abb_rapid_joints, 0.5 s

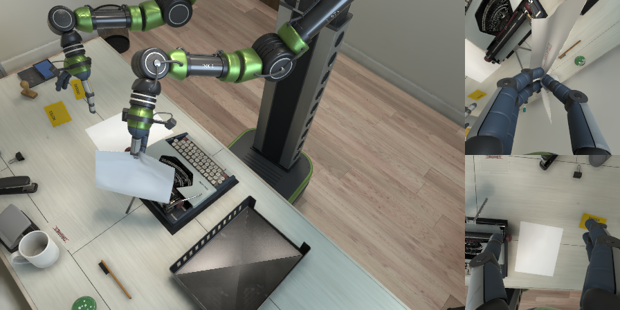R joints 25 32 69 42 -101 64, 675 -400 276, 32 -4 -95, 3 -100 5, 126, tips 0 -75 145, 12 74 147, -12 74 147. L joints -28 40 68 -40 -76 -114, 733 -34 365, 24 -5 -97, 79 59 16, 0, tips 0 6 147, 12 -6 148, -12 -5 148. Torso joints 762. Camera 1037 462 1119, -49 -32 -81, -62 78 7
T_ROB_R: MoveAbsJ [24.7,31.9,69.1,41.7,-101.1,64.3], vmax, fine, tool0;
T_ROB_R: g_MoveTo 126.1;
T_ROB_R: Set_thumb [0.0,-74.8,145.4];
T_ROB_R: Set_index [11.5,73.6,146.7];
T_ROB_R: Set_middle [-11.5,73.6,146.7];
T_ROB_L: MoveAbsJ [-27.7,40.4,67.6,-39.8,-76.2,-114.3], vmax, fine, tool0;
T_ROB_L: g_MoveTo 0.0;
T_ROB_L: Set_thumb [0.0,5.6,146.6];
T_ROB_L: Set_index [11.5,-6.0,147.8];
T_ROB_L: Set_middle [-11.5,-5.3,148.1];
Set_torso [761.9];

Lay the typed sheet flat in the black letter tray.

T_ROB_R: MoveAbsJ [24.7,31.9,69.0,41.6,-101.1,64.3], vmax, fine, tool0;
T_ROB_R: Set_thumb [0.0,-75.2,145.4];
T_ROB_L: MoveAbsJ [-19.4,25.7,89.2,-42.4,-100.2,-61.8], vmax, fine, tool0;
T_ROB_L: Set_thumb [0.0,0.6,145.0];
T_ROB_L: Set_index [11.5,-2.1,145.8];
T_ROB_L: Set_middle [-11.5,-0.4,146.3];
